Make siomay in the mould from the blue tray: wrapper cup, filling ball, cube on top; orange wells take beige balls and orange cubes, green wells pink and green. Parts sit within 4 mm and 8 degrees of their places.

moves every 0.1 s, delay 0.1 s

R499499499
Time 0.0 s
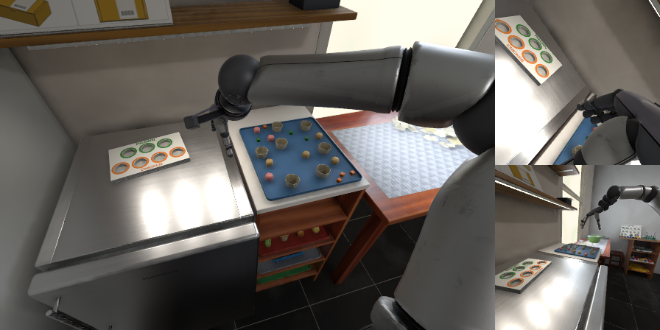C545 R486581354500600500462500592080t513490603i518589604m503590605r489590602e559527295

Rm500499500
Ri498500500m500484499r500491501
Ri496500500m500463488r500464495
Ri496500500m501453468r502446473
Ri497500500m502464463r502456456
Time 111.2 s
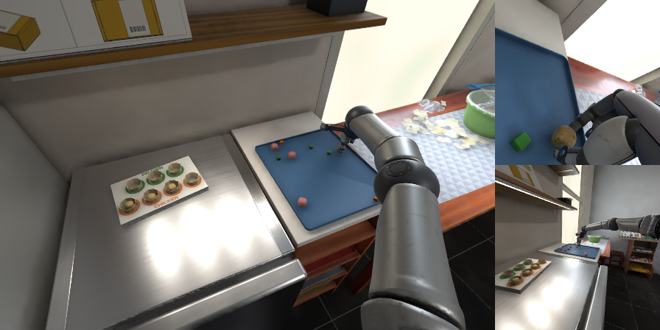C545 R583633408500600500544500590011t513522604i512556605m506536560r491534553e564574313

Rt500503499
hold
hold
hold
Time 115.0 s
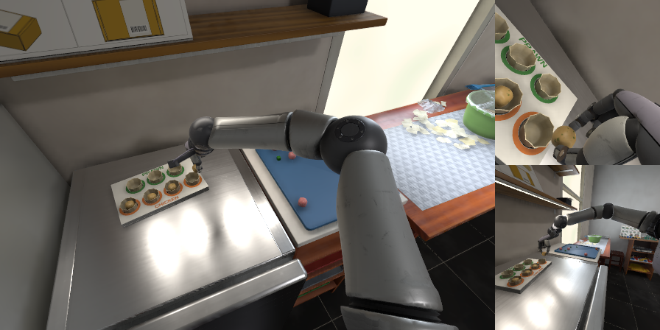C545 R461621371500600500450500586011t513522604i513555605m506536558r491534552e539555317

R491521496500498500500
hold
hold
hold
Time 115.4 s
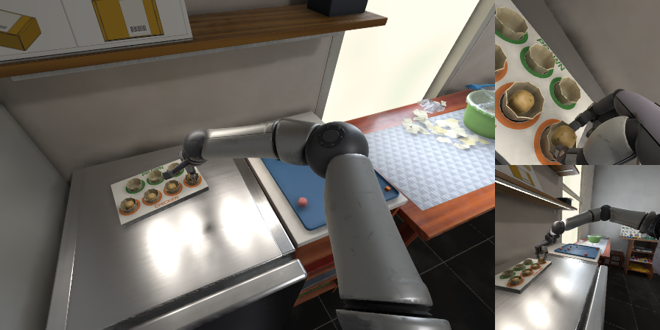C545 R457628370500600500447500585011t513522604i513555605m506536558r491534552e533559318

hold
Ri500498500
R500498499t500501500i500499500
Rt500499500i500501500
R500496499t500497500i500502500
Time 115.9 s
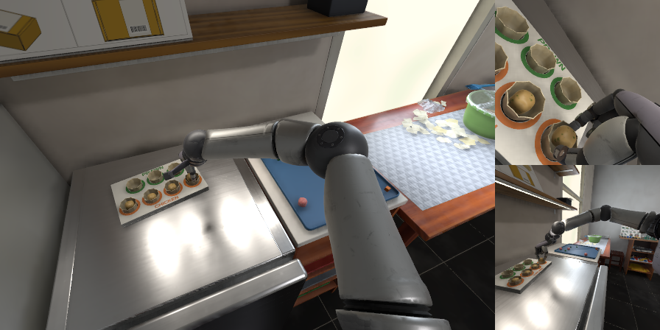C545 R458628370500600500447500585012t513521604i513556606m506536558r491534552e534559318

R503488498t500496500i500503500
R509479497500500501500t500495500i500504500
R526476494498501503500t500488500i500513500m500500502r500500502
R544479490496502506500t500487500i500515500m500500503e554493492
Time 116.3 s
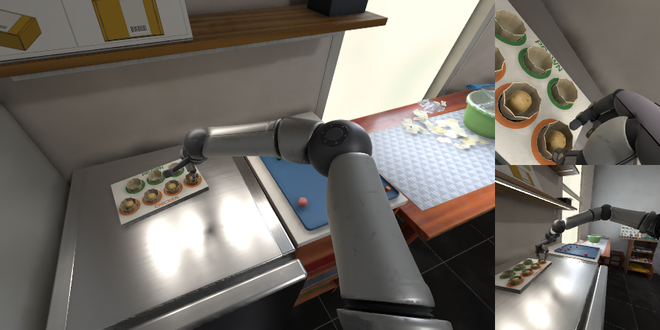C545 R459625370500600500447500585017t513518604i513559605m506536558r491534552e535557318

R560486487495504509500m500500503r500500503
R569493485494504511500t500495500m499500502
R572498484494504512500m499500502
R572501483493504512500
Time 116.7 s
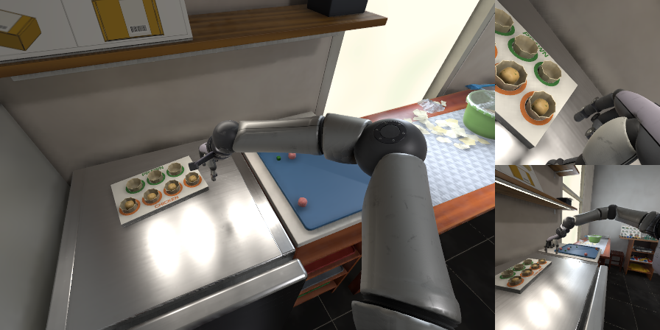C545 R475620367491600495450500587036t513506604i513573606m506536561r491534555e554555314

R572502483493504512500
R572503483493504511500
R572503483494504512500
R572503483494504512500
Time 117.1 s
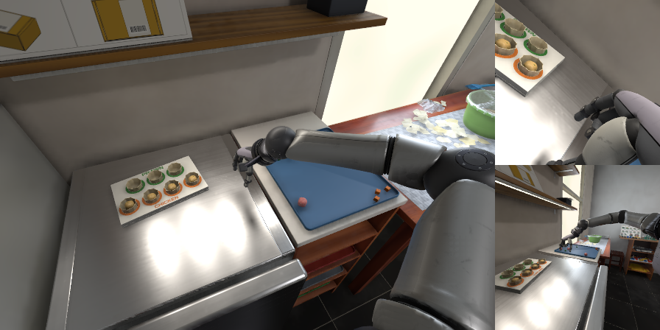C545 R501620361476596488455500589037t513505604i513573605m505536562r491534555e583564299

R572503484494504512500
R572503484494504512500
R572504484494504512500
R569506484495504511500
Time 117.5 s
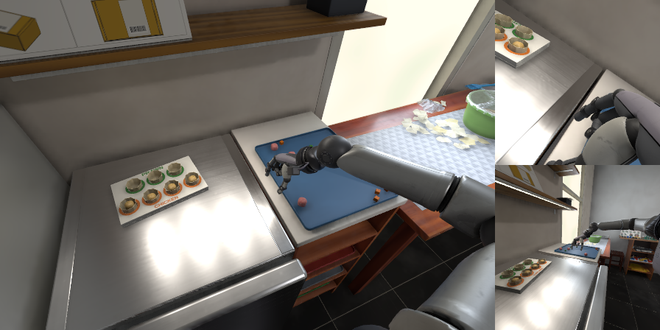C545 R521621357465592484459500591037t513505604i513573605m505536562r491534555e594573286

R559509486496502508500e515524460
R546511489498501505500e509518470
R528509493e505509482
hold
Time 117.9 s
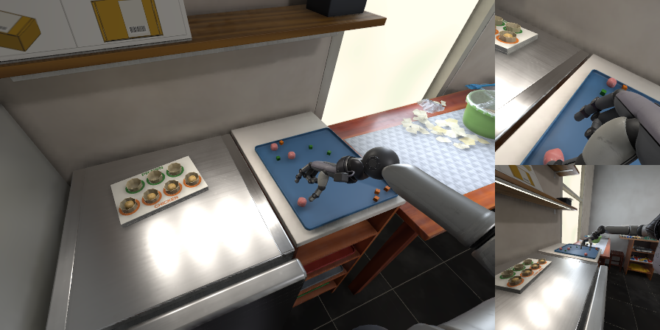C545 R540623353455587481462500592037t513505604i513573605m505536562r491534555e600582272

hold
R501500500
hold
hold
